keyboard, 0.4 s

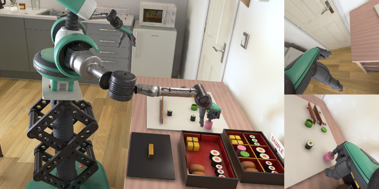R 346 634 1080, 6 100 5, 72 -8 69, 29, tips 15 17 124, 15 78 126, 6 44 74, -10 40 66, -21 39 59. L -72 478 1763, 0 100 0, -88 1 -48, 96, tips 15 12 123, 21 -106 124, 4 -106 125, -13 -107 122, -28 -104 102. Base. Camera 689, 3 43 90, 100 -7 0

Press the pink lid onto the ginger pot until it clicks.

R> d12 r13 w11 k1 j1 x1 index 0 0 1
